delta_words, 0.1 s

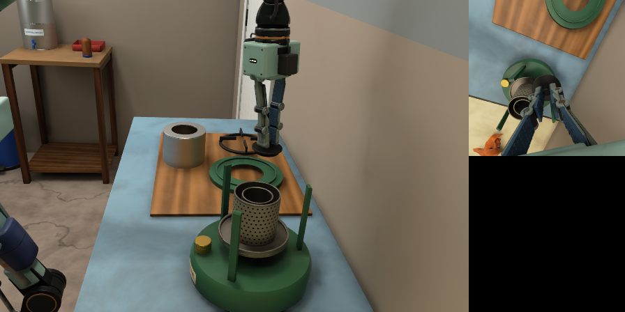R 89 313 742, 6 100 -6, 74 0 67, 15. Base. Camera 568, 3 44 90, 100 -7 0

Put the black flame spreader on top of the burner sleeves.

R left 9 up 4 near 51 tipaway 0 close 7 B500500500
